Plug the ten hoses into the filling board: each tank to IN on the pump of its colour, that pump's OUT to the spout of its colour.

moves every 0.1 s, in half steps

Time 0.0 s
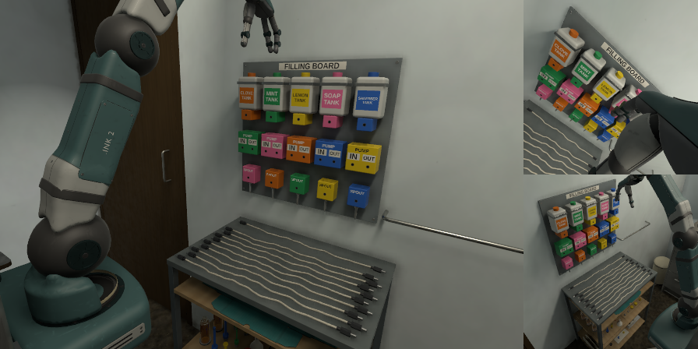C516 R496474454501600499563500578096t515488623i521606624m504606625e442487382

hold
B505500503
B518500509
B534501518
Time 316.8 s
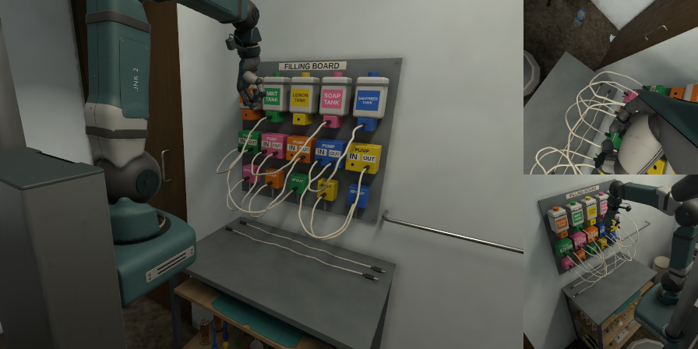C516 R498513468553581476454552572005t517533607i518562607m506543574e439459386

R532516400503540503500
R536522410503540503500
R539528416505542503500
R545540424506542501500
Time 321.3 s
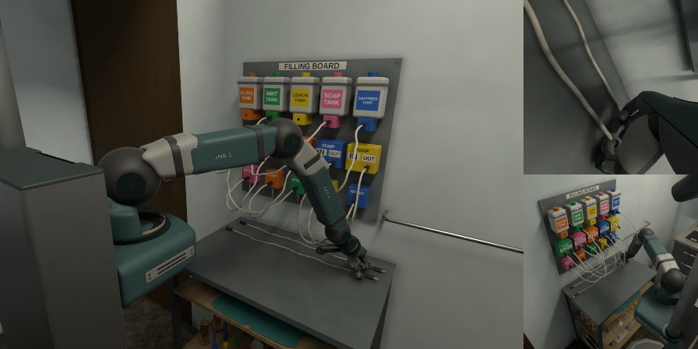C516 R589651458533592477557500582005t517533606i518562607m506543574e512530420

hold
Rt501499500
Ri500499501
Rt501504500i500496501
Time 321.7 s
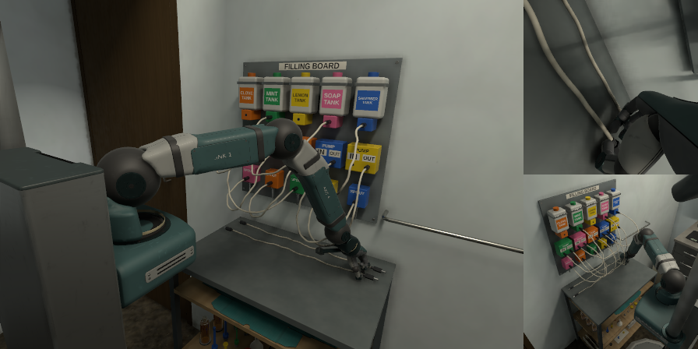C516 R589651458533592478557499582005t517532606i518561607m506543574e511530420

hold
Ri500495500
Rt500502500i501495500
Ri501495500
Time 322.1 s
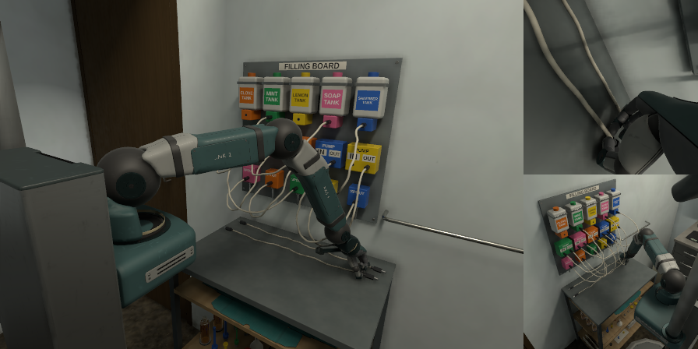C516 R589651458533592478557499582000t518537606i519556608m506543574e511530420

Rt500501500i501496500
Rt500497500i501495500
Ri500495500
hold
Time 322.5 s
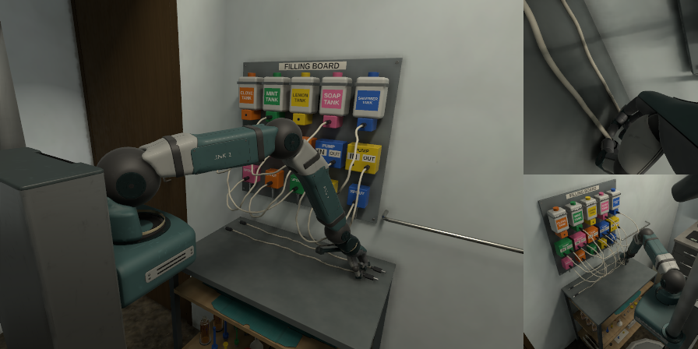C516 R589650458533592478557499582000t518534607i519553608m506543574e511530420

Ri500495499
Ri501495499
hold
Rt500507497i501495497m500500499
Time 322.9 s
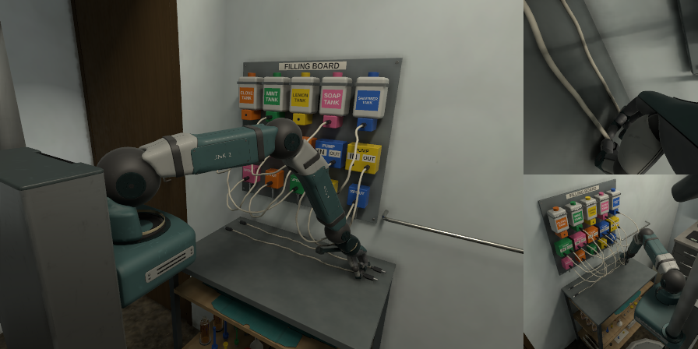C516 R589650458533592478557499582000t518533607i519551608m507543574e511530420

Rt500513494i502490493m500500497
R499504496t501518490i503486489
R499496496m500500497
R499488496t501515492i503486491m500500497
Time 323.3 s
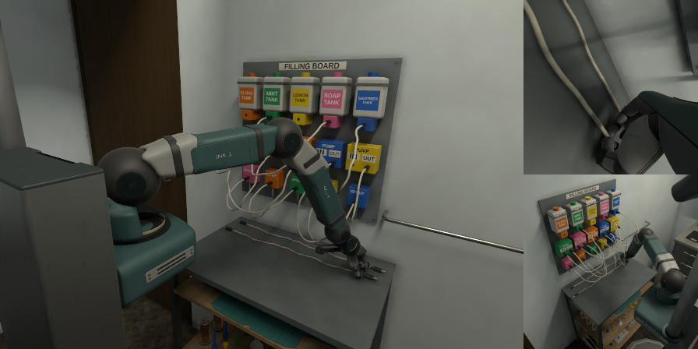C516 R588650458533592477557500582000t519536606i519551608m507543570e511530420

R499472496t500512494i502489493m500500497
R499458494t500509496i502491495m500500497
R497446493t500507497i501493496m500500497
R495440493t500508496m500500497
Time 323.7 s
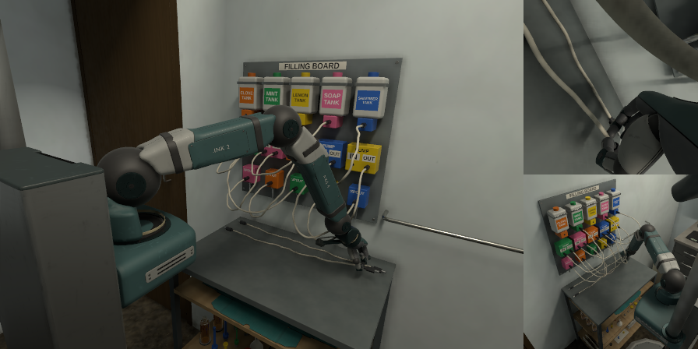C516 R588641457533592477557500582000t519535607i519551608m507543566e510522419

R497458493m500500497
Rt499504498i501495497m500501498
Rm500501501
Rm500500502
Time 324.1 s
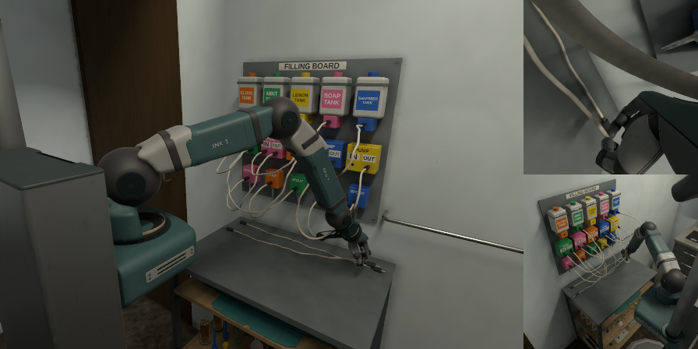C516 R588637456533592477557500582000t519535607i519551608m507544565e509518419

Rt500505498
Rt499506497
Rt500507497i502494496m500501500
Rm500501499
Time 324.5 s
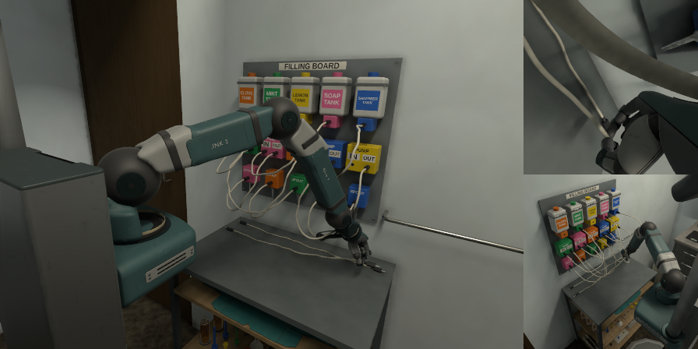C516 R588637456533592477557500582000t519535607i521551608m507544566e509518419

Rt500508496i501493495
Ri499492495m500500498
hold
hold
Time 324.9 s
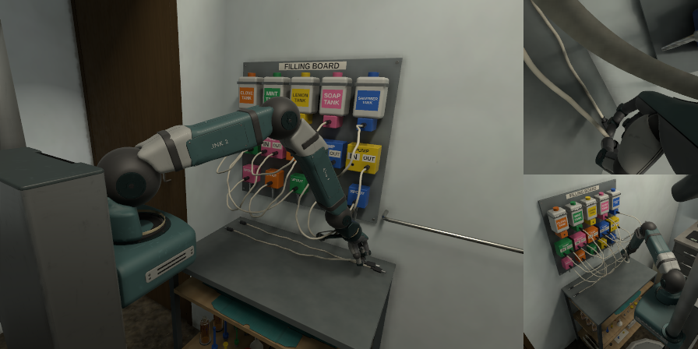C516 R588637456533592477557500582000t519535606i521551608m507544564e509518419

Rm500501499
Rt500506497i500494496
R492494488498500500500t499504498i499495497m500500501
R472486457496500499500i500495497m500499503
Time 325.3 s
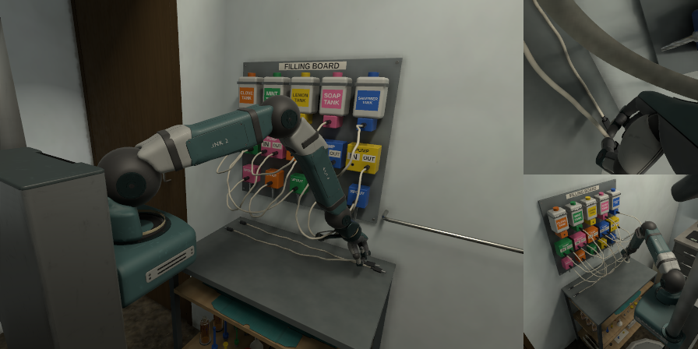C516 R586637455533591476557500582000t518535607i519551608m507545564e509517418

R454476427494502501500t500505498m500499503
R446470411492504500500
R445470406492504500500t500506497i501494496
R443470406491504502500t500507497
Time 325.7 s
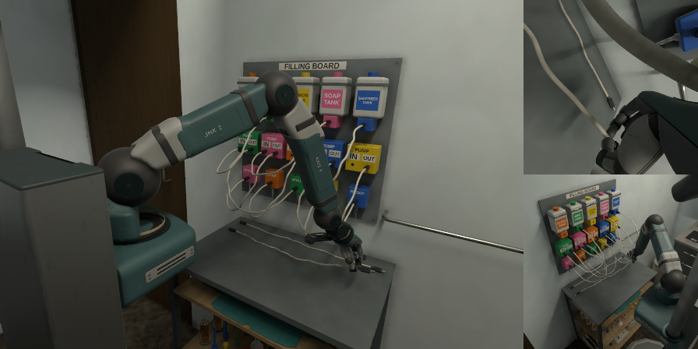C516 R576632439533590472559503581000t518535607i520551608m507544566e506504412

R442466408489504502500i501493496
R439458411489502502500t500508496i501492495
R437448423487498501500
R435432443485492503500i500493495m500500501
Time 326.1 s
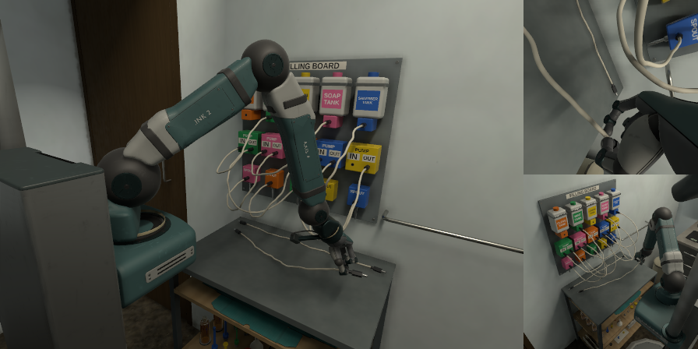C516 R562621421532588465558510581000t519535606i525551609m507544566e500491404

R432418463485486503500
R434410482483480502500t499509496i496493495
R438406495483476502500
R438404501483476502500t499510495i497492494
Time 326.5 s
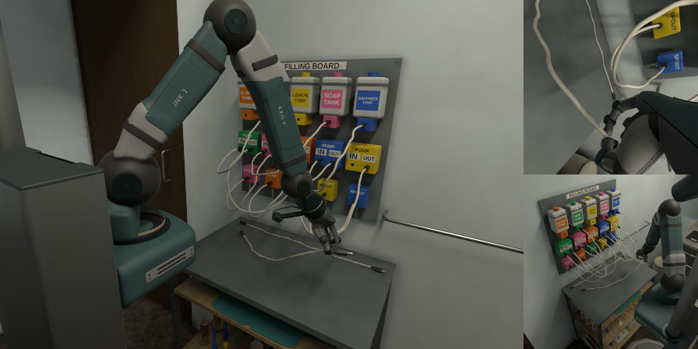C516 R548603418537584461545520587000t519535606i524551609m507544567e483474399

R438402503485474503500
R438404505485474503500t500511495i498490494m500500499
R440404514485472501500t500508496i500492495
R440406522486468499500
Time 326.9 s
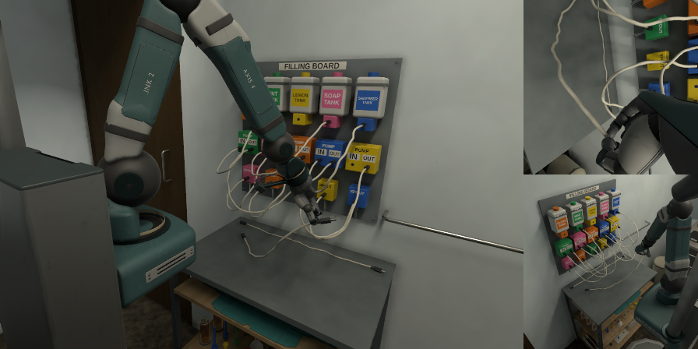C516 R537585419543581460531528591000t518536606i519551608m507544567e460463392

R440410532486464497500t500509496
R443416539489464496500i502491494m500500501
R445420545489462494500t500510495i502490494
R446424550489462494500i502490493m499500500
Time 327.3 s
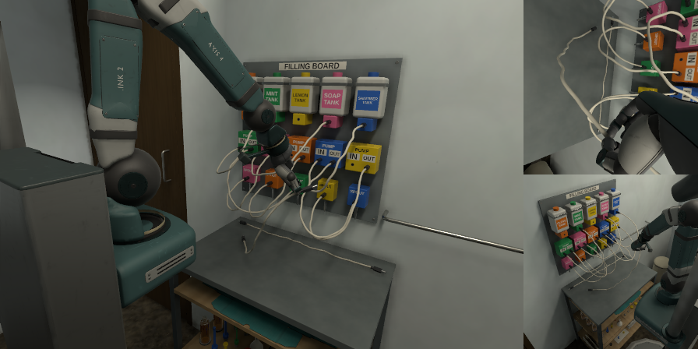C516 R525565428558575468505536593000t518536606i519551608m507544567e439459383

R448426550491462494500t500511494i502489493m500500499
R448428552491462494500t500512494i502489492
R451430555491462494500i502488492
R457434558491462494500t500513493m500500499
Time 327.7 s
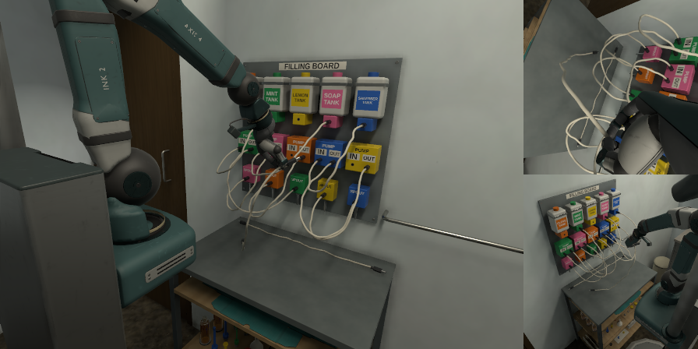C516 R515551438569570480482543589000t518536606i519551608m507544566e428459375

R467444569489462496500t501513493i503487491
R481458586488462497500t501514493
R497476600486466499500t501514492i503486490m500500499
R513494609485470501500t501515492
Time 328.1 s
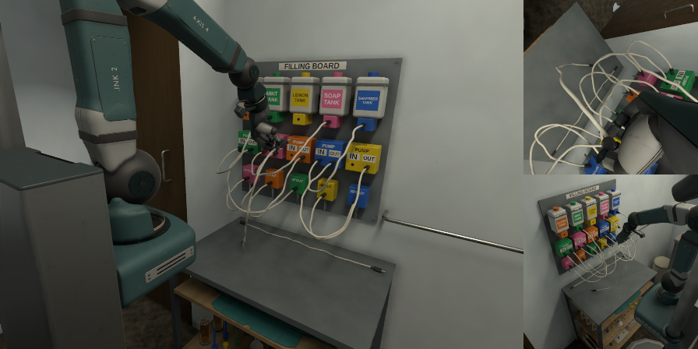C516 R513543453573568491463550579000t518536606i519551608m507544565e432459377

R523508611485474505500t501515491m500501499
R525518612482476506500t501516491i503485489m500501499
R523528609482480508500m500501499
R518538606481482510500m500500499
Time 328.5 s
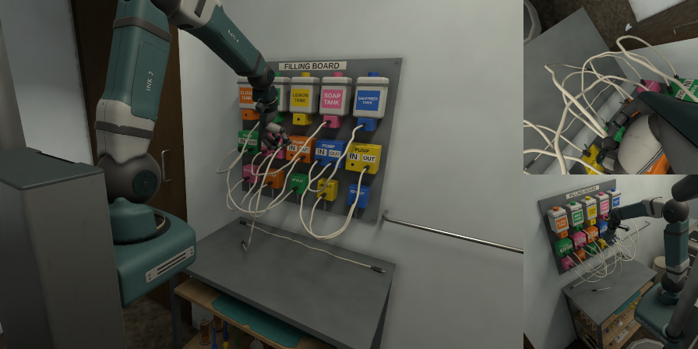C516 R519548479570571494447557563000t518536606i519551608m507545564e448461397

R515546603481486510500
R511552601481488512500m500500499
R510554594481490512500
R507550581484492509500
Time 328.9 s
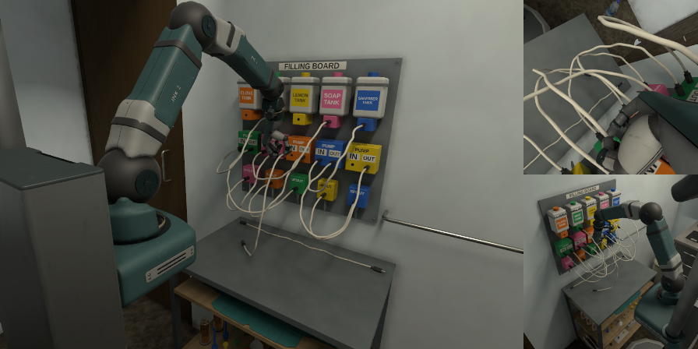C516 R521559499564576489437560549000t518536606i519551608m507545563e461472420

R505538560489494506500
R501518531
hold
Rt501515491
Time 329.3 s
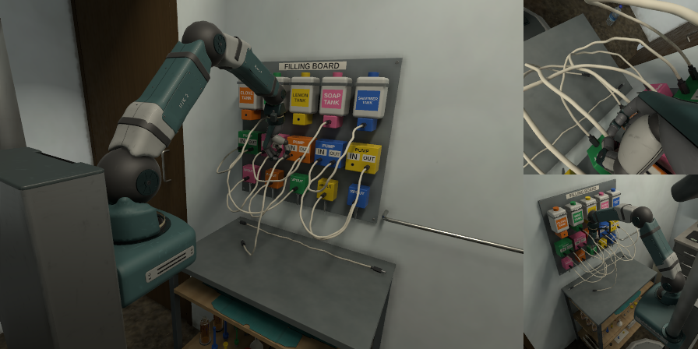C516 R522563505563577488435560546000t518536606i519551608m507545563e465479429

R500498498500500500500t500511494i502489492
R500500500t500508496i501492495m500500499
hold
hold
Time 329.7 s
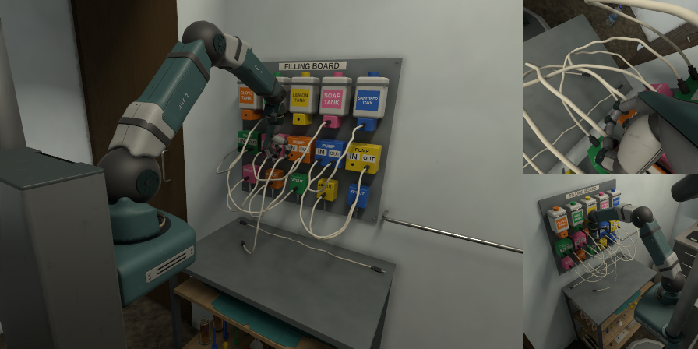C516 R522563505563577488435560546000t519535607i524551609m507545562e465479429

Rt499508496
Ri496493495m500500501
hold
hold
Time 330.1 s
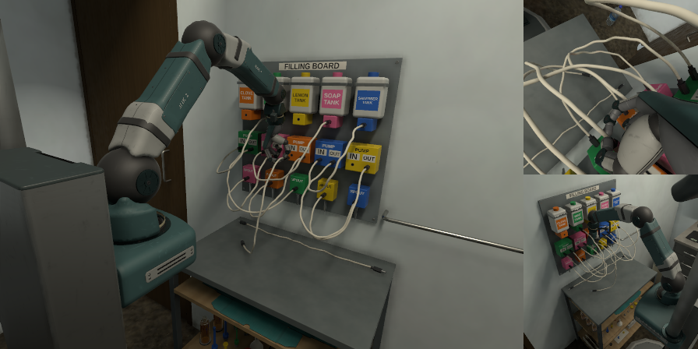C516 R522563505563577488435560546000t519535606i524551609m507545563e465479428

hold
hold
hold
hold
